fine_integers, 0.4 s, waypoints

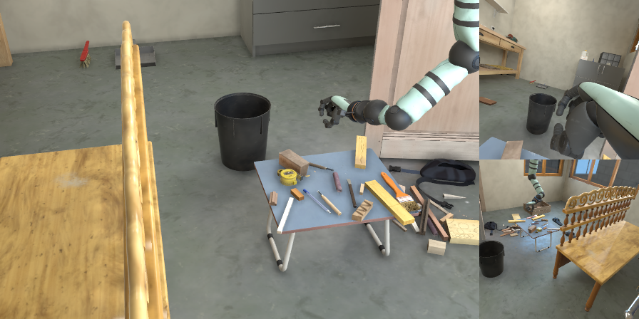R 192 -291 454, 33 -50 -80, -27 -86 43, 5, tips 15 32 108, 22 61 110, 5 44 74, -11 40 66, -27 38 60. Base. Camera 1080 1043 1330, -34 -77 -55, -91 41 -2
19241,-29106,45424,25783,-2448,5367,497,1535,3211,10830,2210,6055,10957,500,4361,7437,-1130,4005,6607,-2706,3768,5951,0,0,0

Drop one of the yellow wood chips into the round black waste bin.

19568,-28990,40830,26496,-1960,4699,496,1570,3224,10885,2219,6049,10951,500,4360,7426,-1131,4006,6686,-2703,3752,6014,-6,-1,0
